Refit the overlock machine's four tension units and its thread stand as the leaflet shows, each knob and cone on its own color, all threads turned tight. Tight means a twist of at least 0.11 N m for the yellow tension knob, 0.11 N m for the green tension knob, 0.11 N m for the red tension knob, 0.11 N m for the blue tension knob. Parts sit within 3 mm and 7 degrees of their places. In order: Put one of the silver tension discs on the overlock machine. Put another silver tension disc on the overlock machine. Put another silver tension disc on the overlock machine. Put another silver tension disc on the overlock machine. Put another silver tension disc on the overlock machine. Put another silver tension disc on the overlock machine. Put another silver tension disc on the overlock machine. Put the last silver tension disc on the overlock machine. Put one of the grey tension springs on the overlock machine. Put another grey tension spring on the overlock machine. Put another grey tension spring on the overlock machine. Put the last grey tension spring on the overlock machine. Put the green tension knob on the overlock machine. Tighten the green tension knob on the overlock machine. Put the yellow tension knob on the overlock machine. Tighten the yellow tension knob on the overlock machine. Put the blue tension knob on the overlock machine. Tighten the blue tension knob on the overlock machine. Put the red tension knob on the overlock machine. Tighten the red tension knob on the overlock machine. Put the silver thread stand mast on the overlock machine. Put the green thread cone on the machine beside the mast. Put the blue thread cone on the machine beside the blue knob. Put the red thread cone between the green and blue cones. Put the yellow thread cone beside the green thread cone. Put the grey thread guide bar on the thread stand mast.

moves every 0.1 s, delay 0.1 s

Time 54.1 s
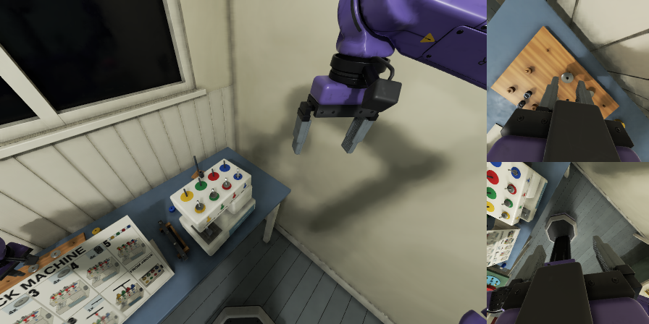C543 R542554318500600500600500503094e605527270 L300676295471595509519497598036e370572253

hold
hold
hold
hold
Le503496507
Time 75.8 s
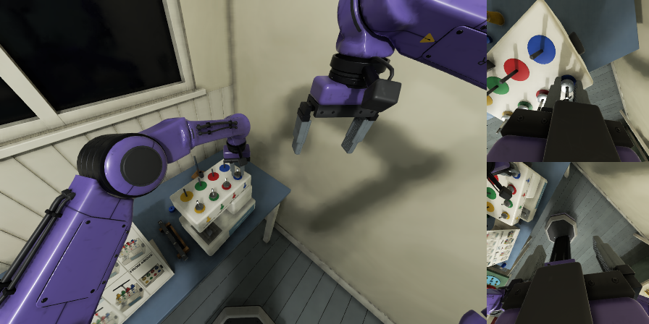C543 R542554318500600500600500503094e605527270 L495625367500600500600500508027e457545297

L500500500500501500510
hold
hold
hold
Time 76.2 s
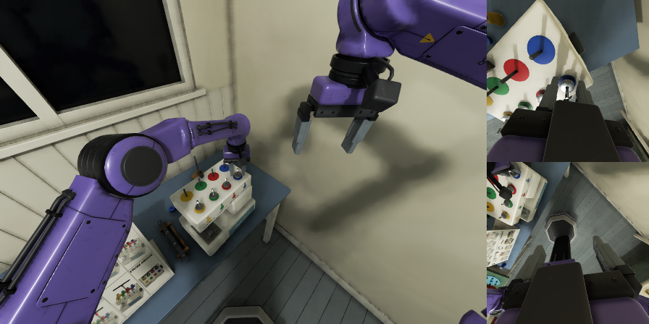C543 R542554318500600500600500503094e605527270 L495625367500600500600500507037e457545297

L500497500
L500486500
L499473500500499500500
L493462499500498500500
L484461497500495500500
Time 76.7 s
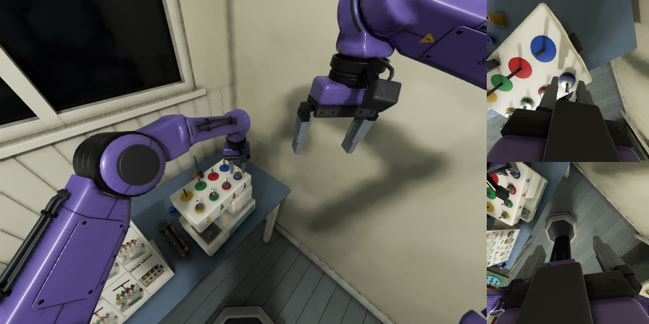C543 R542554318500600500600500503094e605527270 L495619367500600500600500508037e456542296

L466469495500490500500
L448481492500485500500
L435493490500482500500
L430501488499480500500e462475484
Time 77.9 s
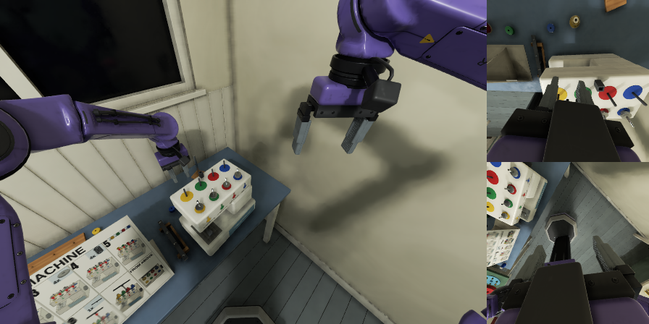C543 R542554318500600500600500503094e605527270 L437621354501600500577500564037e427524282

L438527478500480501500
L439528477500480501500
L440528476500480500500
L439529476500480500500
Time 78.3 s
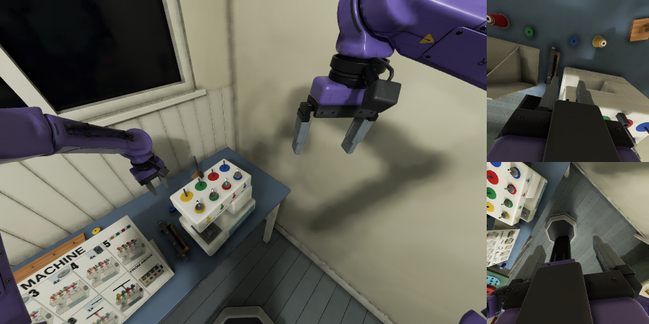C543 R542554318500600500600500503094e605527270 L416631347500600500560500580037e419525280

L440530476500480500500e473510496
L440530475500480500500e472512497
L441530474500480501500e472513497
L440529473500480501500e473514497
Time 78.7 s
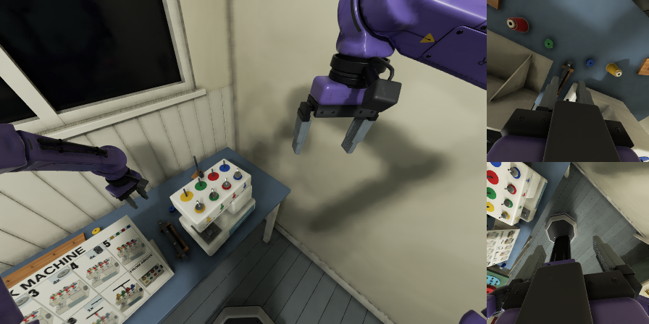C543 R542554318500600500600500503094e605527270 L396640338501600500540499592037e410528279

L441529473500480501500
L441529473500480500500
L441529473500480500500
L441529472500480500500
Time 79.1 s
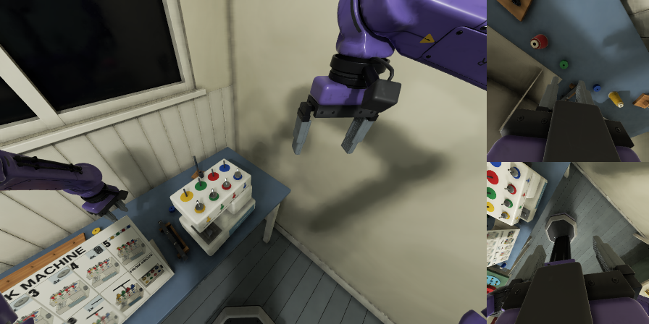C543 R542554318500600500600500503094e605527270 L377650329501600500517500598037e401534277

L441528472500480501500
L441528471500480501500
L441528471500480501500
L441528471500480501500
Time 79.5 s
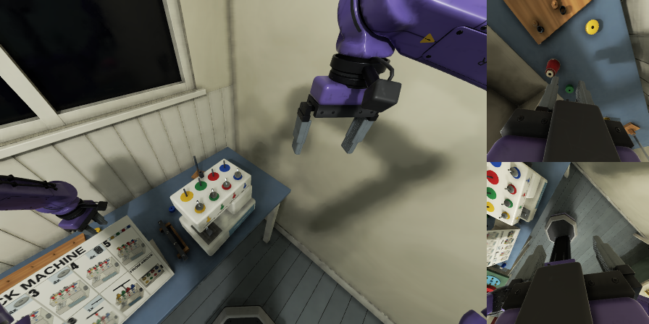C543 R542554318500600500600500503094e605527270 L357660320501600500494500600037e391542276

L441527471500480501500
L440527471500480501500e472537488
L441527471500480500500e472541485
L442527472500480500500
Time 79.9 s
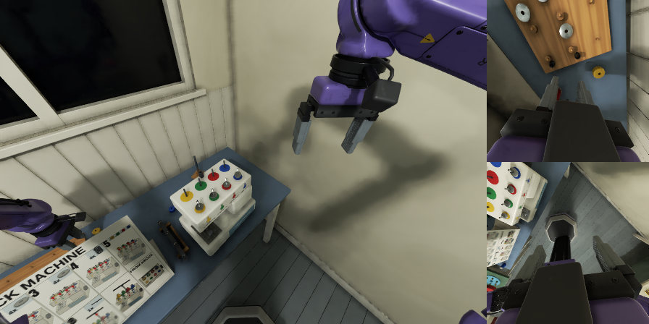C543 R542554318500600500600500503094e605527270 L337669310501600500472500596037e382554272

L450524475500483501500
L461520481501486501500
L477513489501492501500
hold
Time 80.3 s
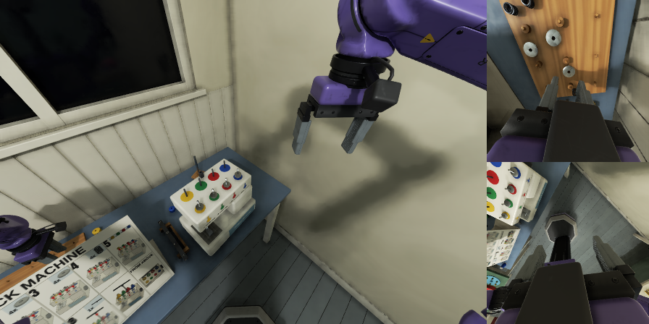C543 R542554318500600500600500503094e605527270 L323676303501600500455500589037e377567268

hold
hold
hold
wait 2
L500508501
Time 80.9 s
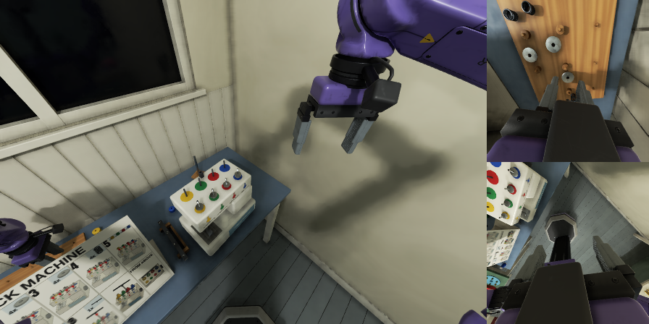C543 R542554318500600500600500503094e605527270 L322677303500600500455500589037e376568268

L501516501
L500520500
L500518500
L500514500
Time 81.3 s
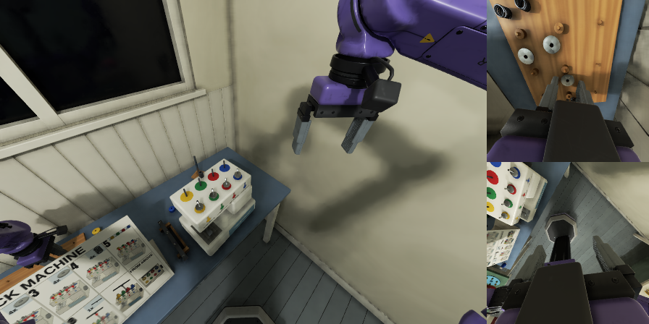C543 R542554318500600500600500503094e605527270 L322682303500600500455500589037e376572269

L501510500
L500506500
hold
hold
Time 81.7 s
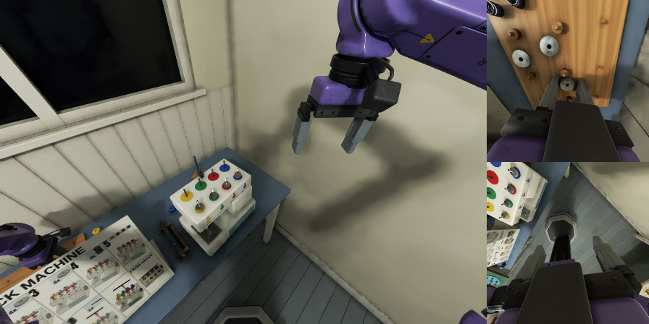C543 R542554318500600500600500503094e605527270 L322685303500600500455500589037e376575270

L500500500500500500463
hold
hold
hold
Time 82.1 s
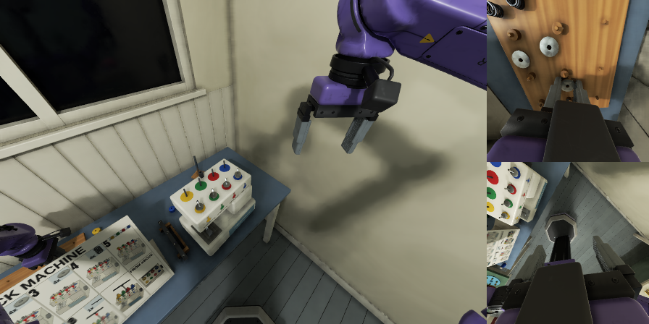C543 R542554318500600500600500503094e605527270 L322685303500600500455500589027e376575270

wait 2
L501487500
L504475502500501500500
L517467509500504500500
L533467515499507500500
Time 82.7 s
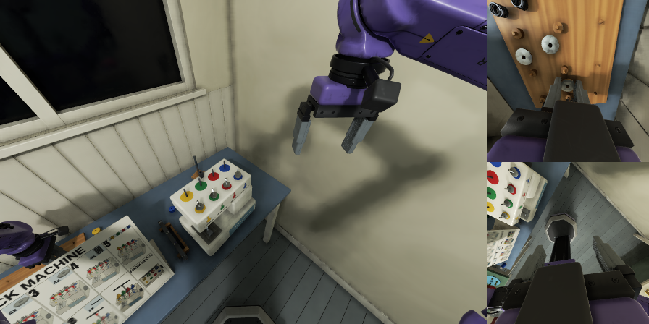C543 R542554318500600500600500503094e605527270 L324679304500600501456499590027e377569269

L548468522499510500500
L556468526499512500500
L559468528499513500500
L560469529499513500500
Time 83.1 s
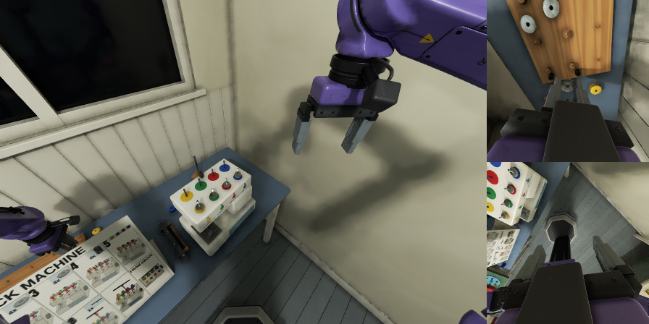C543 R542554318500600500600500503094e605527270 L340669312499600500467499594027e384553273

L560469529499513499500e529463511
L560469530500513499500
L560468530500514499500
L561468530500514499500
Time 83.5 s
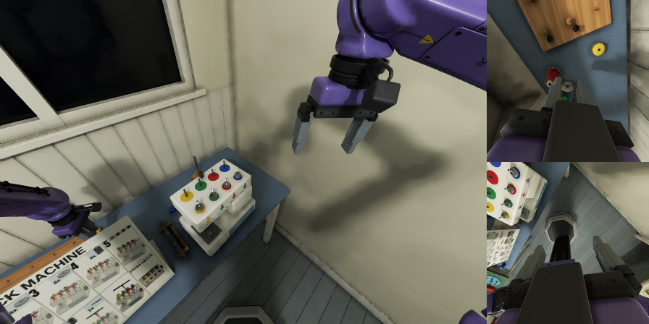C543 R542554318500600500600500503094e605527270 L360658322499600500482500598027e394541277

L561468530499514500500
L561468529499513500500
L561468528500513500500
L560468527500513499500
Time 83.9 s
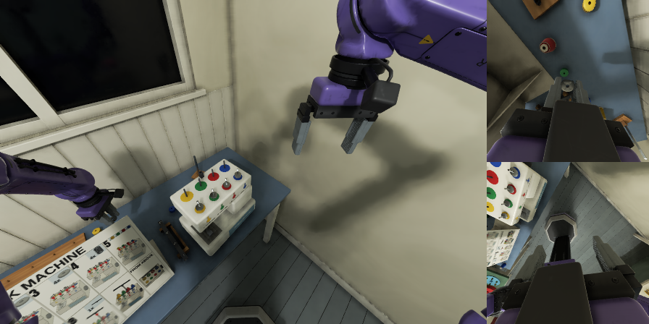C543 R542554318500600500600500503094e605527270 L380648331499600500497500600027e406532280

L561468525500513499500e529482499
L561467524500513499500
L561467522500513499500
L562466520500514500500
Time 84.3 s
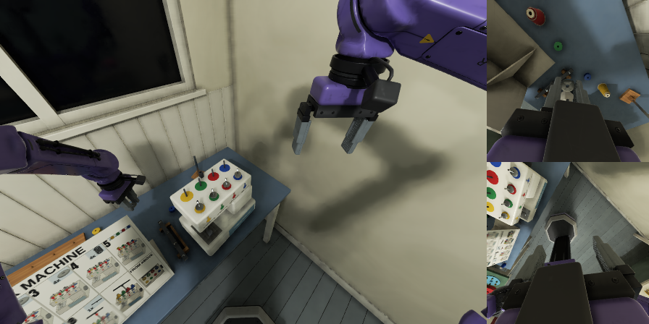C543 R542554318500600500600500503094e605527270 L400637340500600500512500599027e417525279

L563467518500514500500
L564467516500513500500
L564468514500513499500
L565468513499513499500
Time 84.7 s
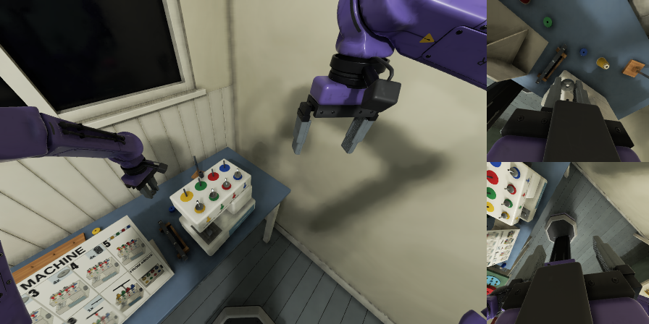C543 R542554318500600500600500503094e605527270 L421626346499600500527500596027e427521278

L565470511499514499500e524493496
L567472510500514500500e524495498
L568475509500513500500
L569479508500513499500
